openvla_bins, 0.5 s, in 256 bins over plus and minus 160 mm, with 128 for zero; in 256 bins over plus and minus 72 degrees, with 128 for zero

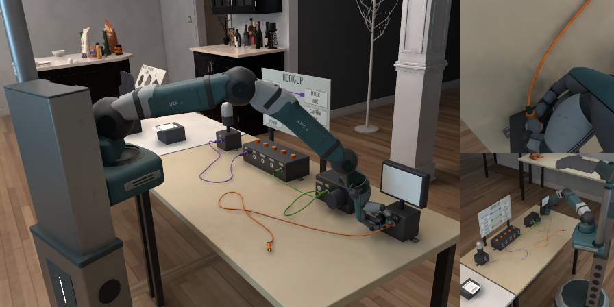R 455 205 1182, 85 50 -17, -22 63 74, 1, tips 20 35 107, 19 56 109, 7 45 63. Base. Camera 672, -6 -94 -35

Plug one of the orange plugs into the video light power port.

129 128 129 128 128 129 19 128 107 140 125 148 140 128 128 128 128 128 128
